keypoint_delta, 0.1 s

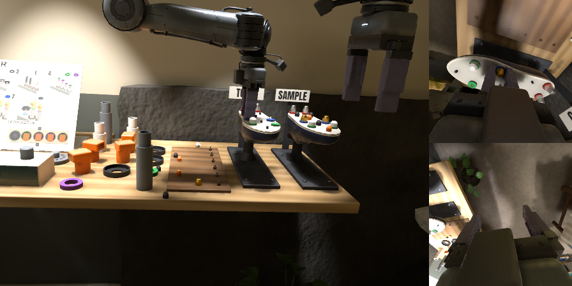R 244 60 521, 0 100 0, 8 0 -100, 94. L 103 165 905, 0 100 0, -19 0 98, 24. Base. Camera 345, 2 27 96, 100 -6 0

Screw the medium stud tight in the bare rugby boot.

R500500500 L500500500503500485497500515
